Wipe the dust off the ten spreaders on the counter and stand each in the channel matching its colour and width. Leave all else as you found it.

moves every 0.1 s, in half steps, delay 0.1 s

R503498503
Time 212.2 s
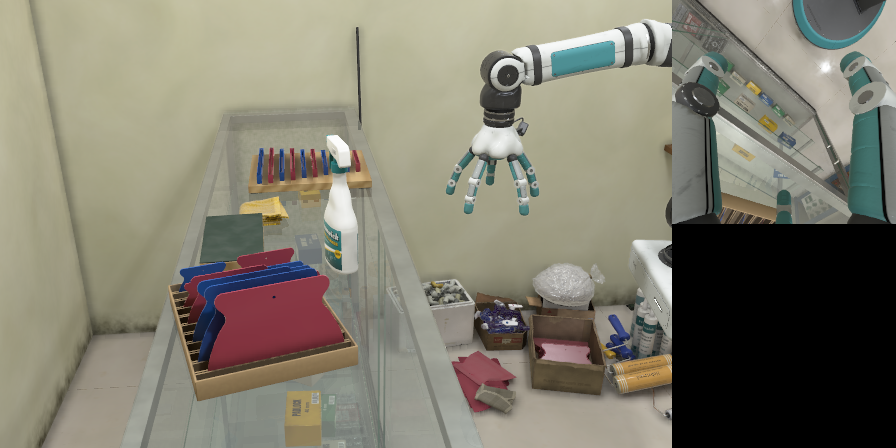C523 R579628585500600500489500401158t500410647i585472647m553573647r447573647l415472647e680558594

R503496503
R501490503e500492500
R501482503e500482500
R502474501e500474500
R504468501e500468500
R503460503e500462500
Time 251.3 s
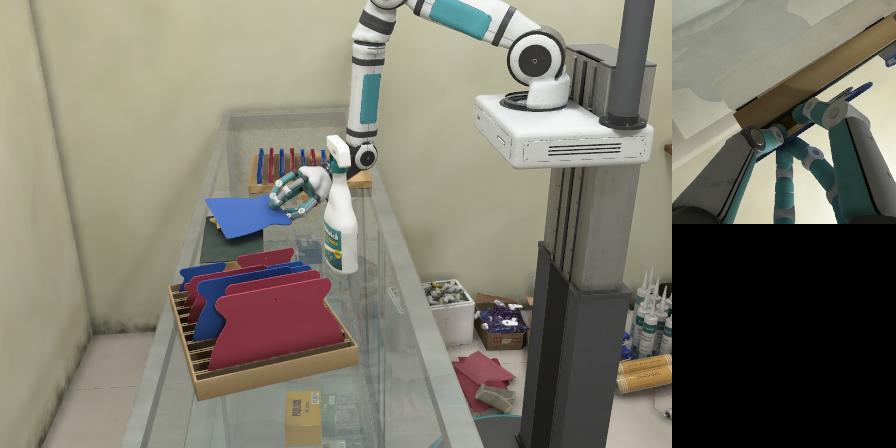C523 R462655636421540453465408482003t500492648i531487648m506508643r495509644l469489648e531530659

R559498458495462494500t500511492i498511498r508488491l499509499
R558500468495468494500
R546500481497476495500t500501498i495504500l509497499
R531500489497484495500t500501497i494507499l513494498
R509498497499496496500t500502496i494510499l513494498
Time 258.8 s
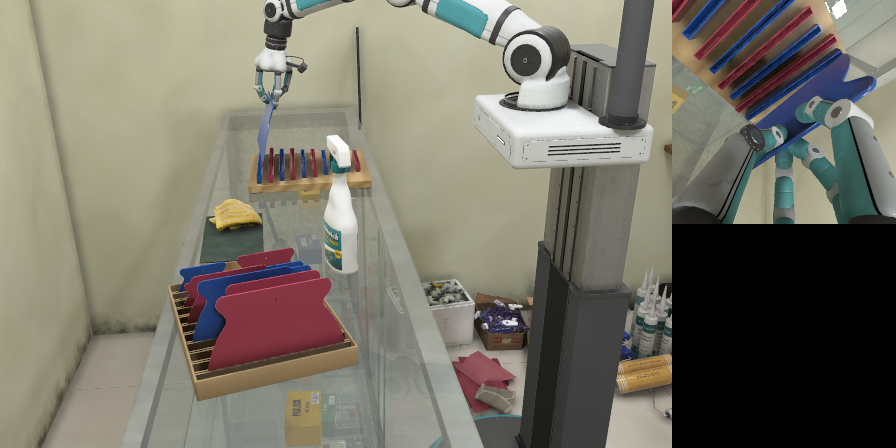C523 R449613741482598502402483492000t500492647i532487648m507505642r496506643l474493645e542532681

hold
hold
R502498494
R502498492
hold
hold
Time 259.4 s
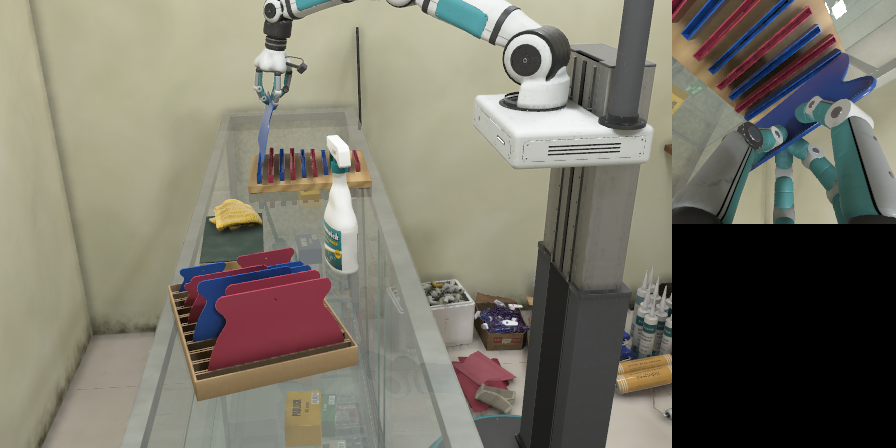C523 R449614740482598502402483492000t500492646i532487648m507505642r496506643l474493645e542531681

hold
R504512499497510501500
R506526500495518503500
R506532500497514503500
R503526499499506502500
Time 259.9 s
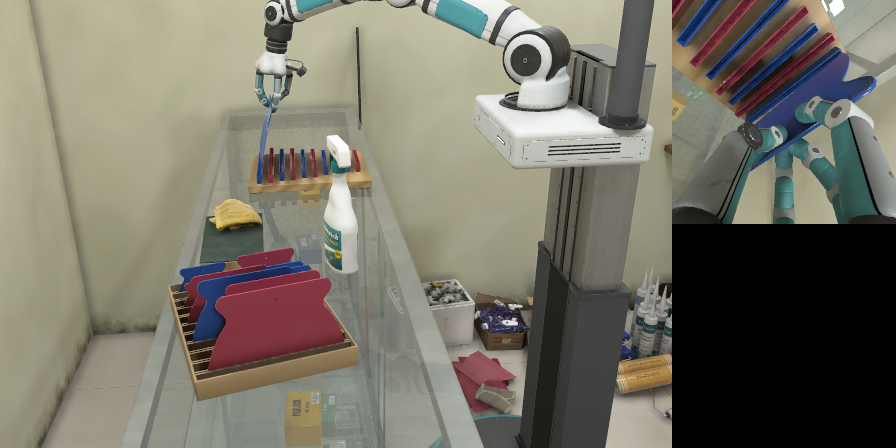C523 R449618741482598501402482501000t500492646i532487648m507505642r496506643l474493645e542532682

R497522497
R493522496
R478518495501500503500
R466516494504498508500
R468514494t500504499
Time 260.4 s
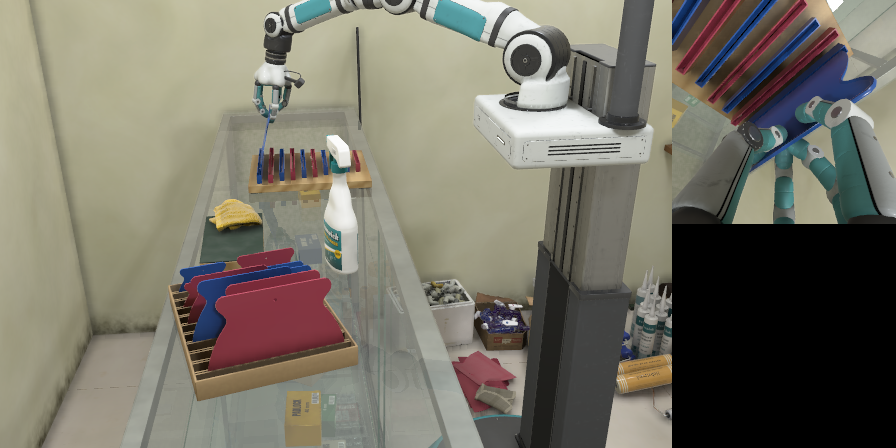C523 R445624740480598502402480502000t500492646i532487648m507505642r496506643l474493645e539539682

R483514495t500506498
R494510498501500503500t500509497
R501502498t500511495
Rt500512493
Rt500513491i500503500m492489491
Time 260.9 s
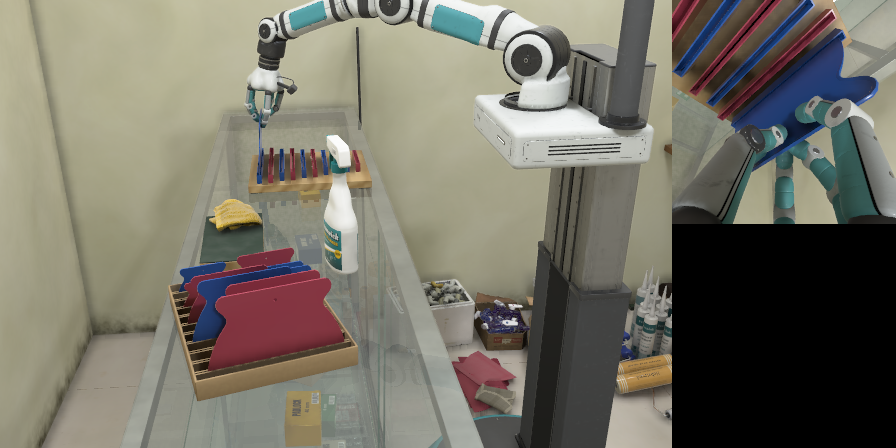C523 R442626740478597503403478501001t500492648i532487648m507506642r496507643l474493645e538542682

Rt500492500i508497500m503503500r497505500l494498499
Rt500492500m504505500r496505500
Rt500492499
Rt500495501i508498500m503505500r496505501l494498499
Rt500500501i504500499m502504502r497503502l491496501
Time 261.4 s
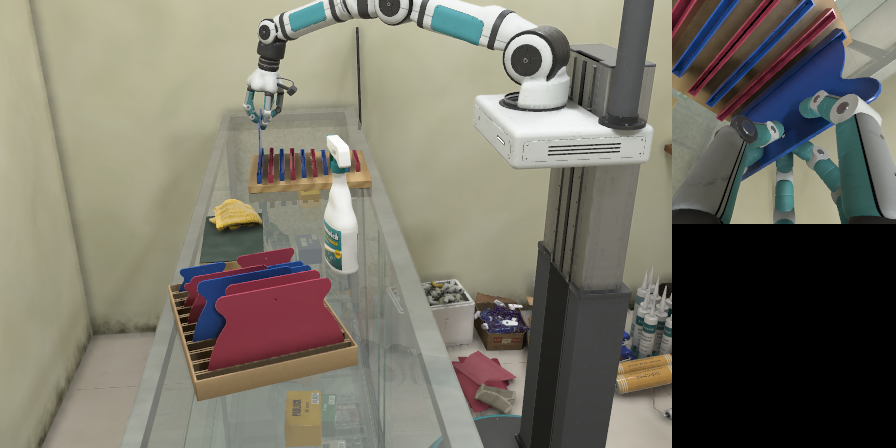C523 R441627740478597503403478501014t500484646i540485648m510510642r492512643l469491644e538542682

Ri502501499m499502502r499501502l489495502
Rt500503499m497499501r500499501
Rm497498501r501499501
Ri500501500m499499502r500499502l498499501
Rm500500502
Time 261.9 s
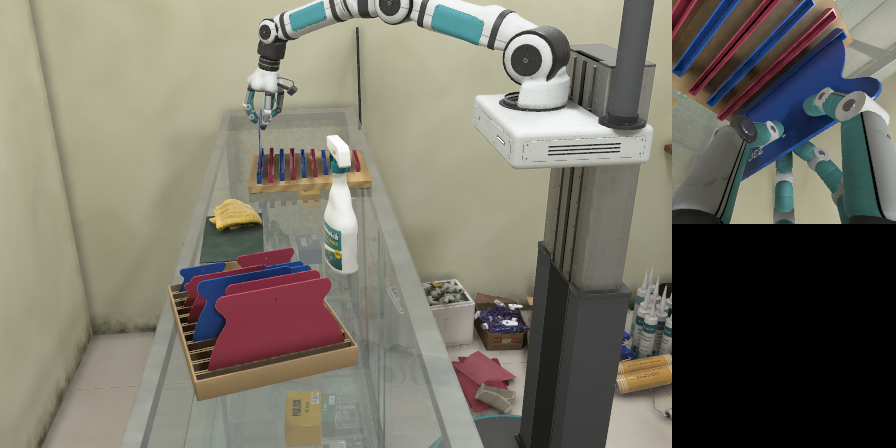C523 R441627740477597503403477501015t500486646i543486647m509512645r490514646l457486646e538542682

Rm500501502
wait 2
R505488497502490501500
R506474495504480499500
R504448480503480497500
R501434458500484494500
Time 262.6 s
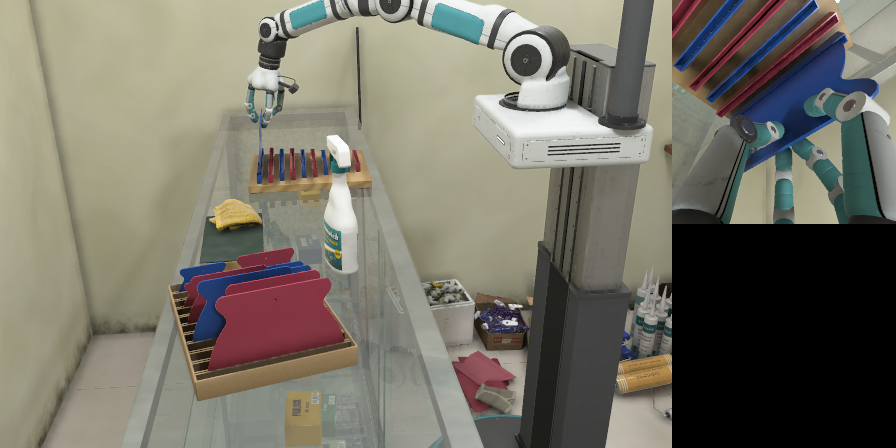C523 R442624740478597503403478492015t500486646i543486647m509513647r490513647l457486647e538538681

R497444417499478489500
R494468379497468484500
R492482359497464482500
R492490359497466482500
R494494360498466485500
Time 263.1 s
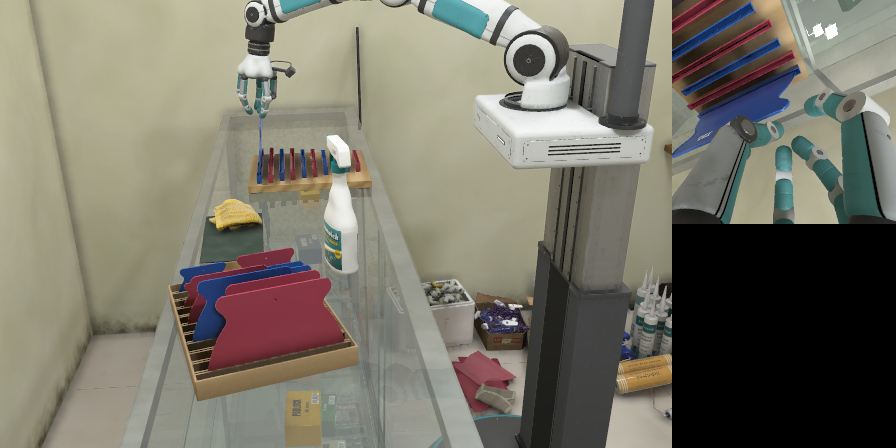C523 R440614713490599497406489467015t500486646i543486647m509513647r490513647l457486647e536528668

R494498360498468487500
R494498360497470489500
R496502360499470491500
R496502360498470493500
R498504359500470494500
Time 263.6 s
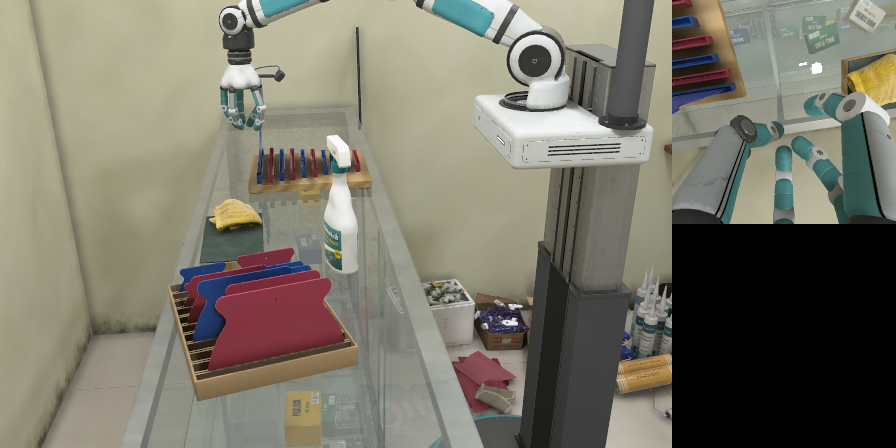C523 R438614675501600495419498442015t500486646i543486647m509513647r490513647l457486647e533523652

R500504360500472494500
R502504360500470494500
R504504363499470496500
R506504361501470496500
R506502361501470498500
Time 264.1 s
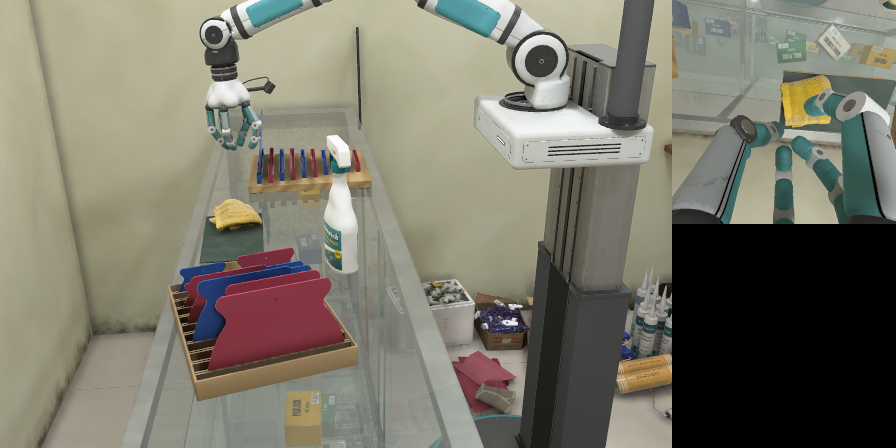C523 R438616638508600497437503422015t500486646i543486647m509513647r490513647l457486647e531523635

R508502362501470498500
R510504363500472500500
R512504363500472500500
R514504364499470502500
R514504364499470504500
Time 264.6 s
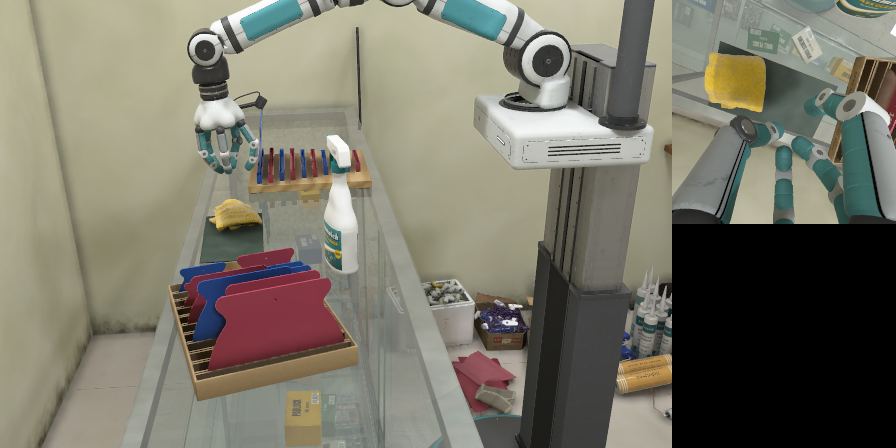C523 R440617601509600501461505408015t500486646i543486647m509513647r490513647l457486647e531526617

R516504364499472504500
R517504365499472504500
R519504366498470506500
R521504366498470508500
R523502373497472510500
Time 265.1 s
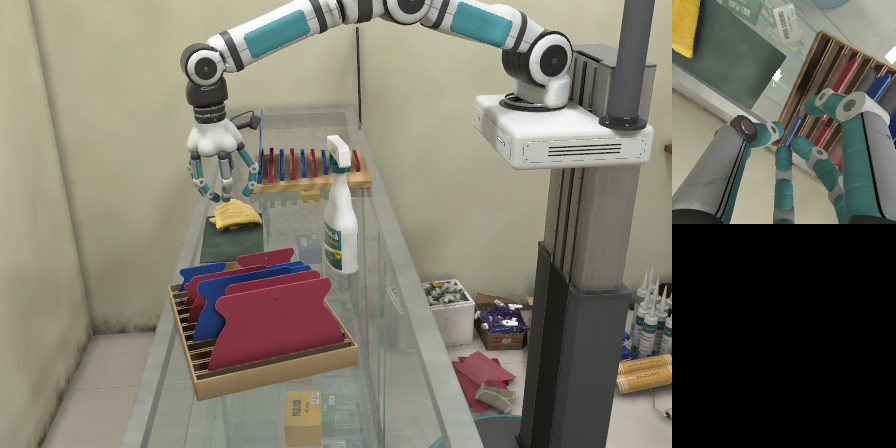C523 R444619564504600503487503401015t500486646i543486647m509513647r490513647l457486647e533534600

R522502385497476510500
R518502411496482507500
R514500442496486505500
R508498473
hold
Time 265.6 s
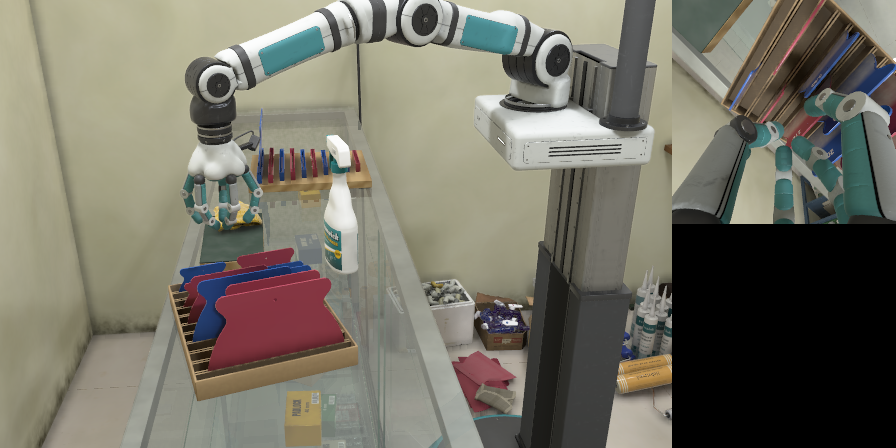C523 R448620539498600501505501400015t500486646i543486647m509513647r490513647l457486647e536539590

hold
hold
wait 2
R502496507
R503496509
R504498508
